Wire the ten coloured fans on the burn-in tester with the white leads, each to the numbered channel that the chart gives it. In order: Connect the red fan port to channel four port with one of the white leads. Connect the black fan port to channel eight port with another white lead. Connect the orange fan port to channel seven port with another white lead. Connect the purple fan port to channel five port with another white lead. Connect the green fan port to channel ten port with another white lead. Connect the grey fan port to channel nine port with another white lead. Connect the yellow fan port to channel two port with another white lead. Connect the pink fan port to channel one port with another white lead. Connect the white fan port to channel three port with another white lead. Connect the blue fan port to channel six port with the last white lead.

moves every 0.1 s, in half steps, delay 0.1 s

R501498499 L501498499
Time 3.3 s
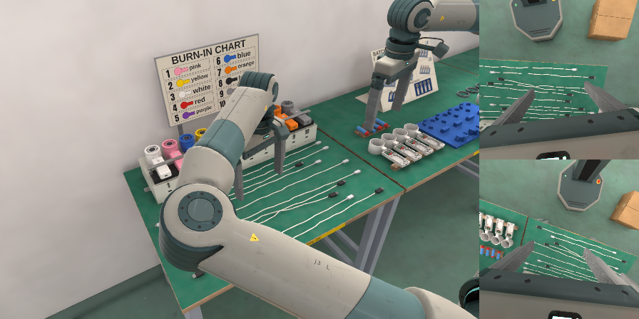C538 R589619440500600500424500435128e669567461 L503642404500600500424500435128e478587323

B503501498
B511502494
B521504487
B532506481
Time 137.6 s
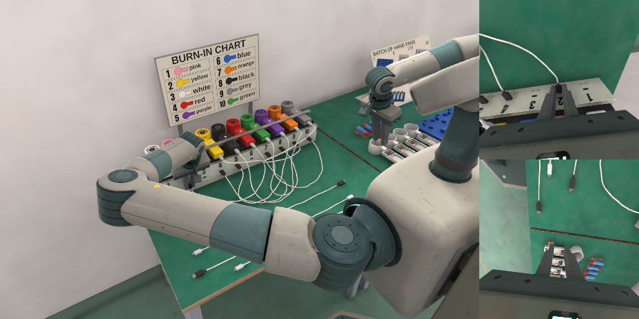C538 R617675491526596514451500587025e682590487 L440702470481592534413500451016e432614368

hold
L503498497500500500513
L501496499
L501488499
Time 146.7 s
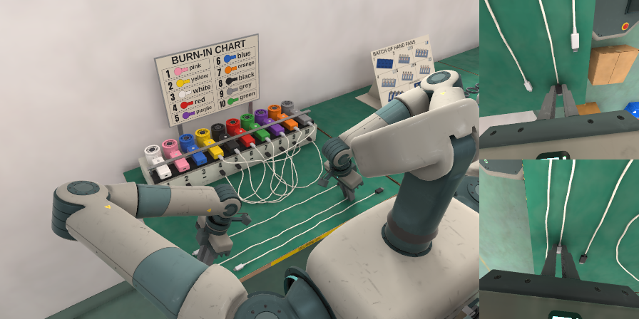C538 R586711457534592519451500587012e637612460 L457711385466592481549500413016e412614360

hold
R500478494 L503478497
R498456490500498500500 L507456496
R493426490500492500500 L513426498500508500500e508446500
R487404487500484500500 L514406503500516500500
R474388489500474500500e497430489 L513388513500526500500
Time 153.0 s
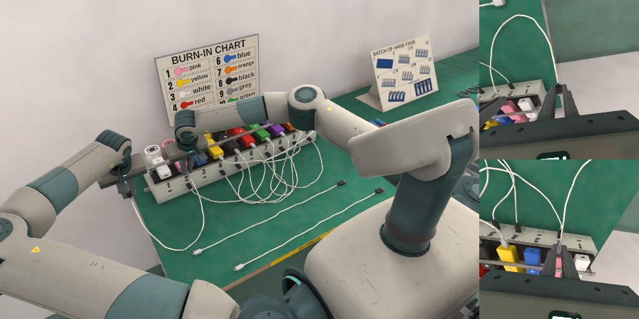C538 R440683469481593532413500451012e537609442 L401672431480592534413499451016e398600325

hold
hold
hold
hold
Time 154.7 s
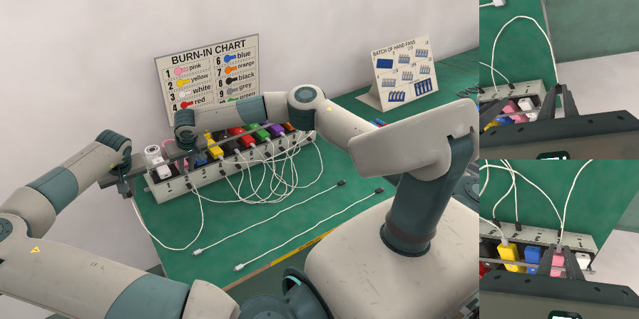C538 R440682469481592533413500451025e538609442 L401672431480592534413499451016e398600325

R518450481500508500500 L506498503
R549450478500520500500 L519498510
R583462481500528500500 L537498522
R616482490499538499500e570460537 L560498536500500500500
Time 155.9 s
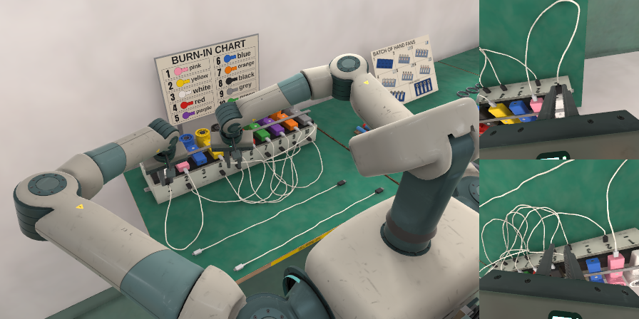C538 R486678468499593536400499501026e566594455 L428679451480592534413499451016e408599349

R649516505496548499500 L506616517e509562534
R649514505496548499500 L496598516
R650514504496546499500 L492578517
R649516505496546499500e602502516 L490548521
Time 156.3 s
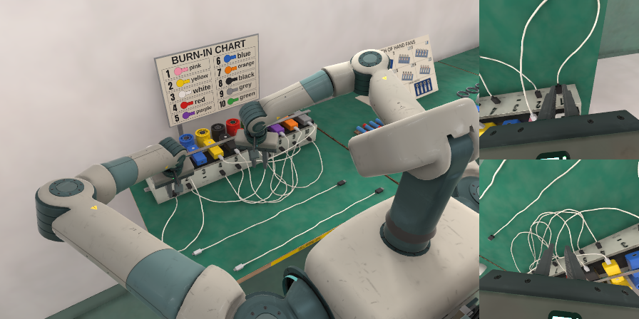C538 R509680469508594534404499526028e582594460 L429697454481592534413500451016e409608356

R649516505496546499500 L490524521
R647516504497546500500 L492506517
R646514502497546500500 L494500511
R646514502497546500500
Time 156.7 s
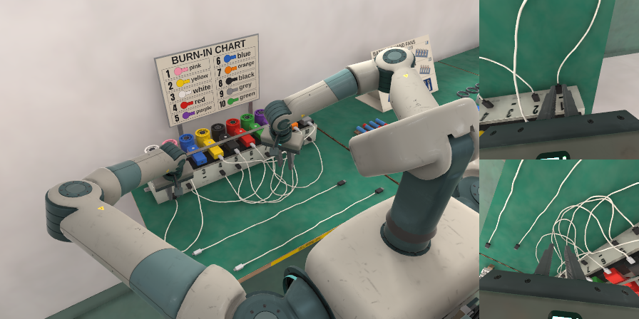C538 R532683470516594529413499549028e600594462 L427702457481592534413500451016e411613358

R644514504497546500500e616514496
R644516504497544500500e619516490 L500498500
R643516505497544500500e619518484
R640526505497544500500e616528481
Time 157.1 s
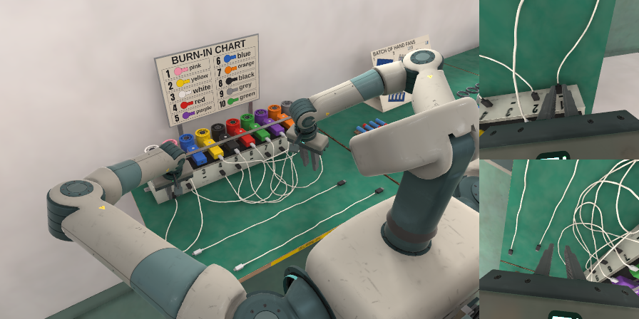C538 R557686472522595522430499571028e624597461 L427702458481592534413500451016e411613359

R633538507497546500500e609536480
R610560510499544501500e585546485
R586580512499540501500e559550491
R561584512499530501500
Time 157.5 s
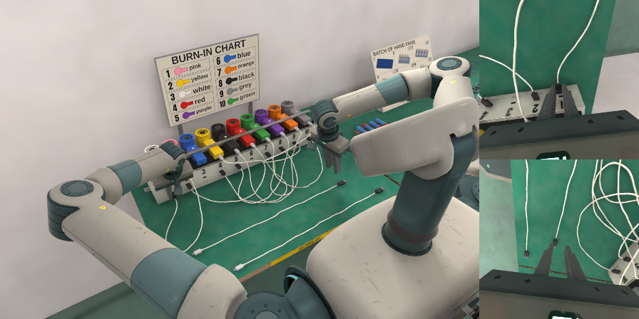C538 R576694473525596515448500586028e639603458 L427701458480592534413500451016e411613359

R545576514500520500500
R531558511
R524540510
R516522504
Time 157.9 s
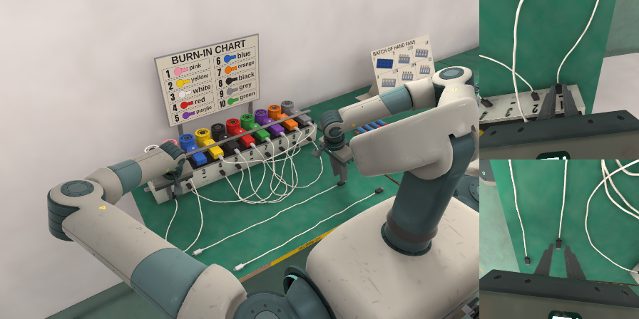C538 R581704475526596513456500590028e642608458 L427702458480592534413500451016e411613359

hold
hold
hold
hold
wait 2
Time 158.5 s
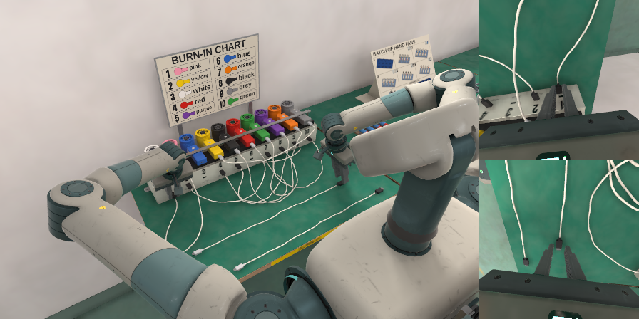C538 R583706476526596513456500590028e644610458 L427702458480592534413500451016e411613359

R496498496 L497498497
hold
hold
hold
L500498497
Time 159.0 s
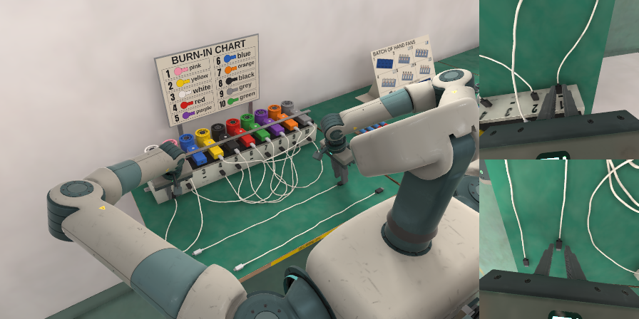C538 R582706476526596513456500590028e643610458 L426702458481592534413500451016e411613359

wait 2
L499500499
L496500501
L494500506
L493498510
L492498514
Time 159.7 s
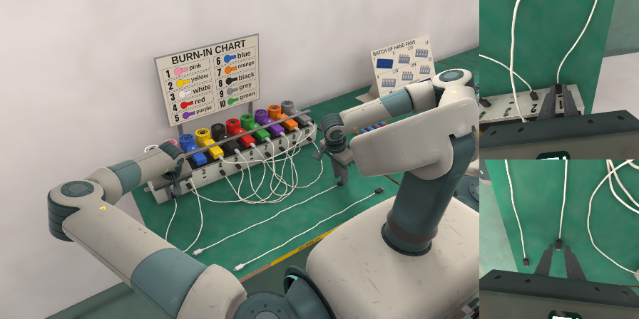C538 R582706476526596513456500590028e643610458 L426702459481592534413500451016e411613359

L490498516
L489498517
L488498519
L489498517
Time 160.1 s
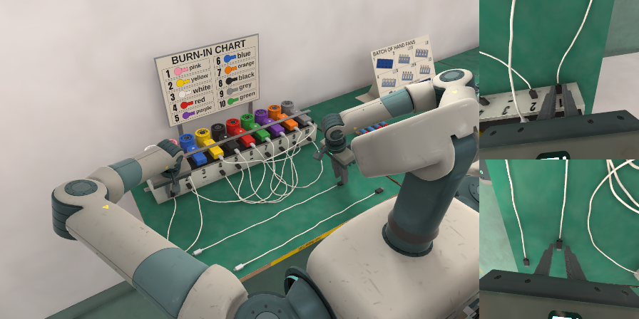C538 R582706476526596513456500590028e643610458 L425702460481592533413500451016e412614360

hold
hold
hold
L497498500
L501498493
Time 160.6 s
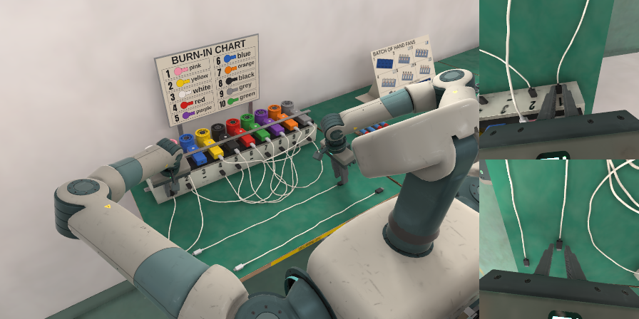C538 R582706476526596513456500590028e643610458 L424702461481593533413499451016e413614361

hold
hold
R500496497
hold
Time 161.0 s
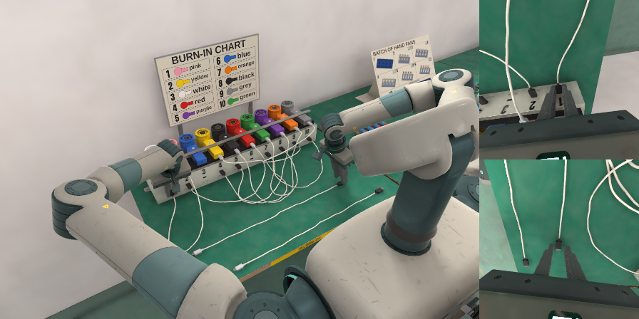C538 R582706476526596513456500590028e643610458 L424702461480592534413500451016e412614361

L503498494
hold
L503498494499500499513
L501498496
L499496499
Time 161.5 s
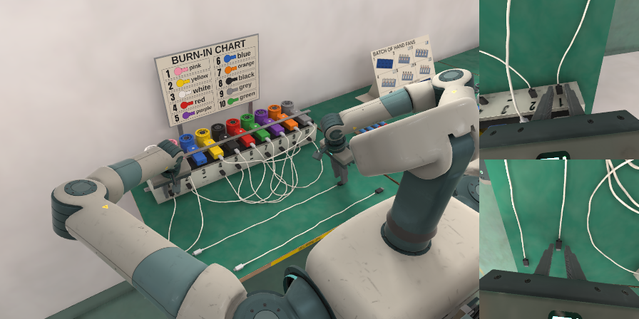C538 R582706476526596513456500590028e643610458 L425702461481592534413500451029e412614360

L497488500500500500500
L500480497
L503462494501496501500
L506448489500492500500
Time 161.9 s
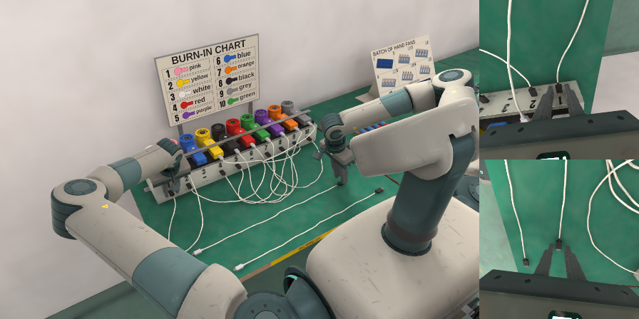C538 R582706476526596513456500590028e643610458 L424700461481592534413500451029e412613360

L508432483500480500500
L511420477500470500500
L514412474500460500500
L518406470500454500500e520438508
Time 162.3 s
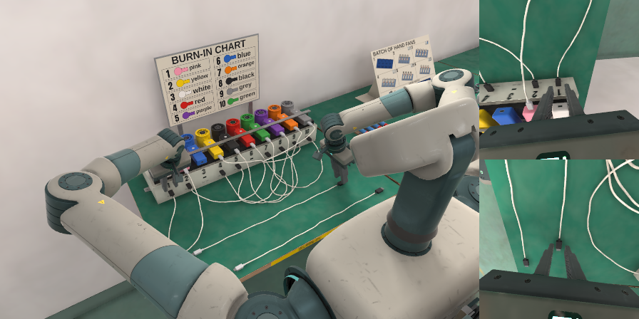C538 R582706476526596513456500590028e643610458 L426690459477592532419500442029e412608359

L522412460500452500500
L532424447499450499500
L542452434499450499500
L550480423497450497500
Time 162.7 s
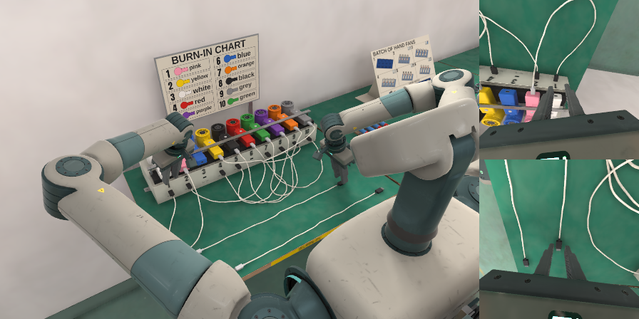C538 R582706476526596513456500590028e643610458 L429677453470592525436500423029e414598360

L554504416497450497500
L555516414497450497500
L555522414497450494500
L555524414497450494500e510498513
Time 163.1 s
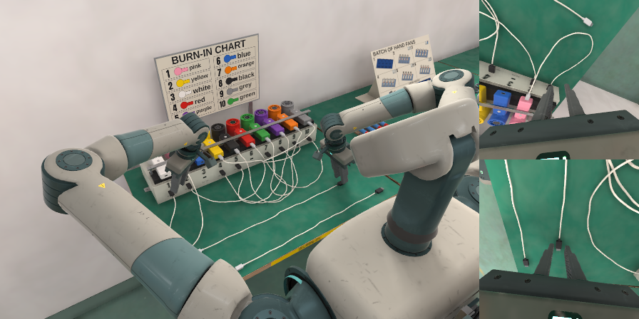C538 R582706476526596513456500590028e643610458 L438677440466593516459500409029e416595360

L557524413497450494500
L557524413499450496500
L557524413499450496500
L557526416499450496497
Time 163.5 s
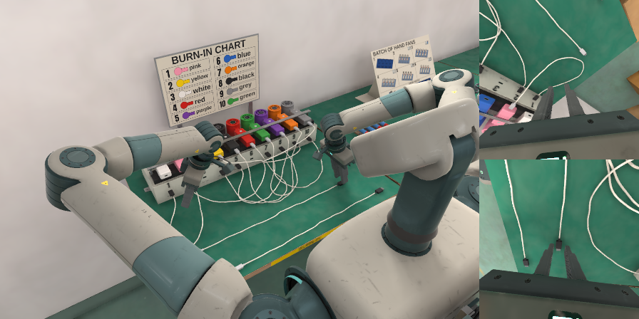C538 R582706476526596513456500590028e643610458 L448682426465594505489501401029e417594362

L555530414499450496500
L551534416500450494500
L543546419500450494500e499522507
L530558426500450494500e493532504
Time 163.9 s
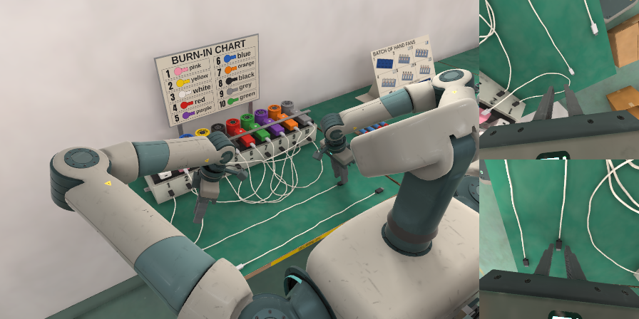C538 R582706476526596513456500590028e643610458 L456686414467594497512501401026e417596363

L511570443500452494500
L494576460500456494500
L480574475501466496500
L474566481
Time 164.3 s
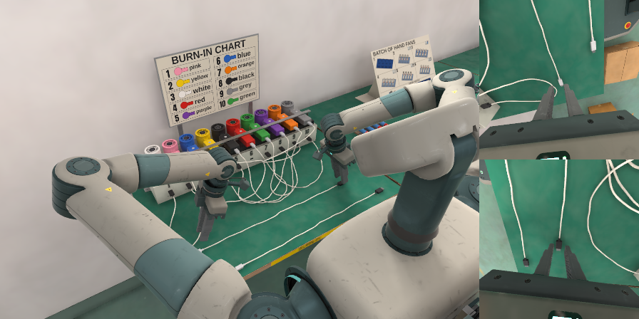C538 R582706476526596513456500590028e643610458 L458697406472595489537500407026e416602363

L473552485500490500500
L479536488500496500500
L486520492
hold
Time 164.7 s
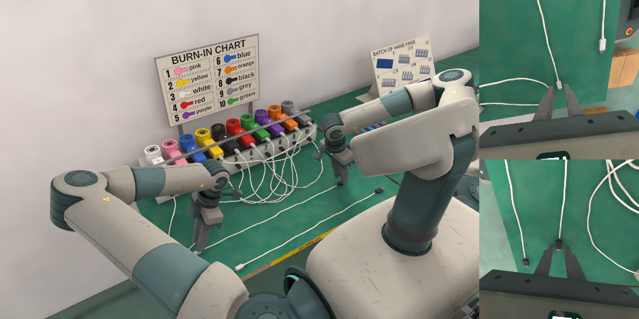C538 R582706476526596513456500590028e643610458 L454706404473595487543500410026e413609361

hold
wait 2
R500502497501496496500 L500502497499498504500
R500506497504492490500 L500506497497494509497
R499510496507490487500 L500512497495492514500
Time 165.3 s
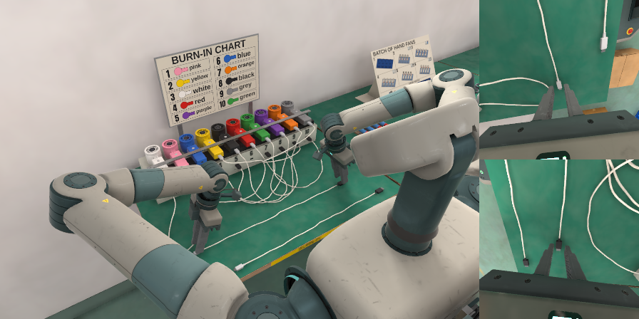C538 R582706476527595513456500590028e643610458 L453706404473595487544500410026e413609361

R500514497508488486500 L501516499493490516500
R500520497507492487500 L500522497
R500522497504494493500 L500524497496496507500
R500516497 L499518496
